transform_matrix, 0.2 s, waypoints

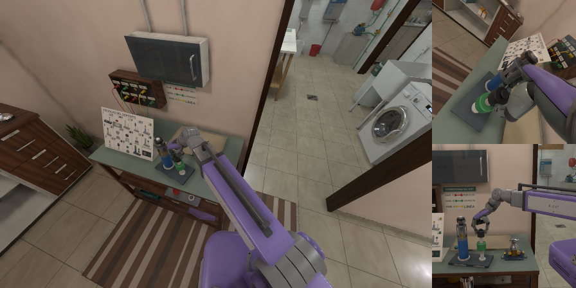R 504 427 200, 0 -1 -100, 36 93 -1, 34, tips 13 21 121, 24 70 122, 6 70 121, -8 30 73, -16 31 64. Base. Head 4 49. Camera 33 177 864, 65 4 -76, 7 -100 0
matrix: -0.934 0.358 -0.005 0.504 0.358 0.934 -0.008 0.427 0.001 -0.010 -1.000 0.200; gripper: 0.034; thumb: 0.013 0.021 0.121; index: 0.024 0.070 0.122; middle: 0.006 0.070 0.121; ring: -0.008 0.030 0.073; little: -0.016 0.031 0.064
base: 0.000 0.000 0.000
head: 0.068 0.856

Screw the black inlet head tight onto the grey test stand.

matrix: -0.685 0.728 0.000 0.505 0.728 0.685 -0.008 0.427 -0.006 -0.005 -1.000 0.200; gripper: 0.019; thumb: 0.016 0.034 0.119; index: 0.023 0.066 0.122; middle: 0.006 0.066 0.121; ring: -0.008 0.029 0.069; little: -0.016 0.030 0.060
